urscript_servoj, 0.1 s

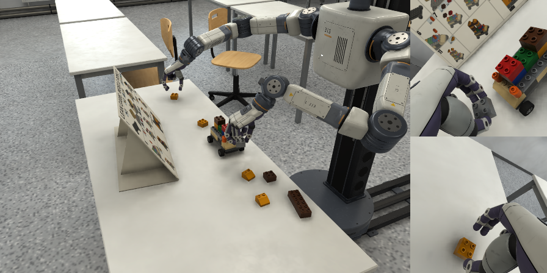R joints 69 60 -75 84 48 -66 63, 642 -450 818, 0 0 -100, 85 -53 0, 48, tips 15 15 124, 24 78 125, 6 78 125, -10 40 66, -22 39 60. L joints 58 38 -59 104 46 -75 38, 597 127 845, 0 -1 -100, -95 31 0, 26, tips 15 -26 124, 24 -66 125, 7 -67 125, -9 -40 63, -21 -39 57. Torso joints 601. Base. Camera 1066 959 1455, -32 -78 -53, -92 39 -2
servoj([1.2093, 1.0551, -1.3142, 1.4659, 0.8343, -1.1522, 1.1005]) # right
rq_move(128) # right
set_thumb([0.015, 0.015, 0.124]) # right
set_index([0.024, 0.078, 0.125]) # right
set_middle([0.006, 0.078, 0.125]) # right
set_ring([-0.010, 0.040, 0.066]) # right
set_little([-0.022, 0.039, 0.060]) # right
servoj([1.0193, 0.6641, -1.0247, 1.8081, 0.8005, -1.3102, 0.6594]) # left
rq_move(187) # left
set_thumb([0.015, -0.026, 0.124]) # left
set_index([0.024, -0.066, 0.125]) # left
set_middle([0.007, -0.067, 0.125]) # left
set_ring([-0.009, -0.040, 0.063]) # left
set_little([-0.021, -0.039, 0.057]) # left
set_torso([0.601])
set_base([0.000, 0.000, 0.0000])

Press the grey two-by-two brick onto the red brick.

rq_move(129) # right
set_thumb([0.015, 0.016, 0.124]) # right
set_ring([-0.010, 0.040, 0.067]) # right
set_little([-0.021, 0.039, 0.060]) # right
servoj([1.1199, 0.5106, -1.0295, 1.7944, 0.7161, -1.5363, 0.8725]) # left
rq_move(226) # left
set_thumb([0.018, -0.057, 0.112]) # left
set_index([0.021, -0.047, 0.119]) # left
set_middle([0.005, -0.052, 0.119]) # left
set_ring([-0.010, -0.040, 0.061]) # left
set_little([-0.020, -0.040, 0.054]) # left
